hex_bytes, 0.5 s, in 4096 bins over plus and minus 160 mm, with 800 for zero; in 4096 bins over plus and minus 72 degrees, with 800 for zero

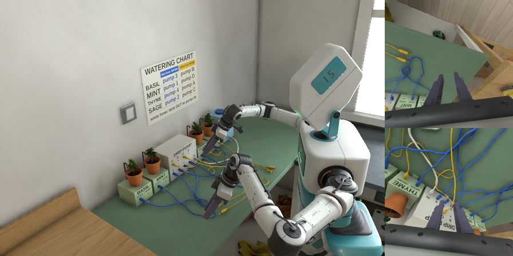R 15 819 1388, -55 83 7, -11 1 -99, 29. L 8 820 939, -46 88 9, -19 -1 -98, 31. Base. Camera 955, -3 44 90, 100 6 0

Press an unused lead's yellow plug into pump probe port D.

BCE7A65F15DA848487C65800800800800800800C2C800800800
